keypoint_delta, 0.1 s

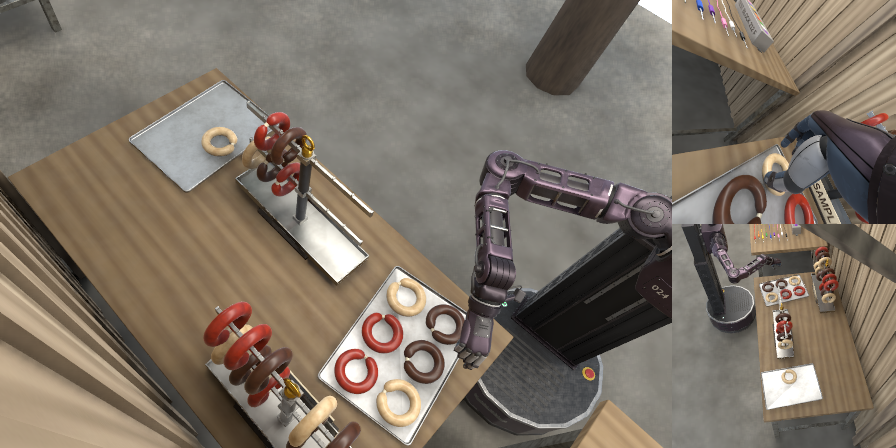R 405 996 274, -12 98 -15, -12 -16 -98, 24, tips 13 14 104, 13 64 105, 6 37 62, -8 34 55, -18 33 49. Base. Camera 1158, 10 86 50, 99 -12 0

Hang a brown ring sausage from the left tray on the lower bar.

R496543536442486494454485494t500500500m500500499r500500500l500500500 B500500500
